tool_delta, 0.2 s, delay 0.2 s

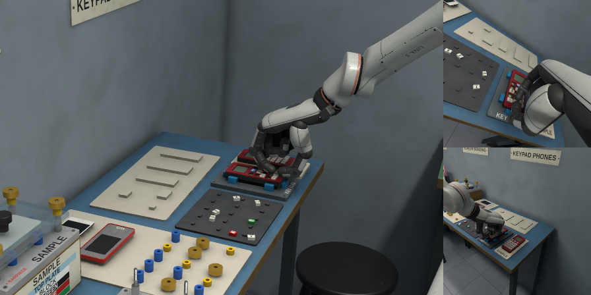R 151 673 1477, -6 100 0, -88 -5 47, 0, tips 25 54 154, 26 79 157, 9 64 91, -14 60 81, -31 59 74. Base. Camera 705, 2 38 92, 100 -5 0

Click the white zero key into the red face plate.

R500500500t500498500i500501500m500499500r500500500l500500500 B500500500
